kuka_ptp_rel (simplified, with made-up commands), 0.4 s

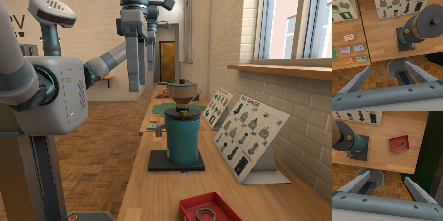R joints 139 55 -104 119 126 -100 63, 431 -291 392, 0 0 -100, 0 -100 0, 128. L joints 127 45 -86 116 -52 104 -103, 430 209 416, 0 0 -100, 0 -100 0, 128. Torso joints 602. Base. Camera 508 -823 449, -1 97 -24, 100 0 -2

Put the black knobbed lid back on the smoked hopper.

END
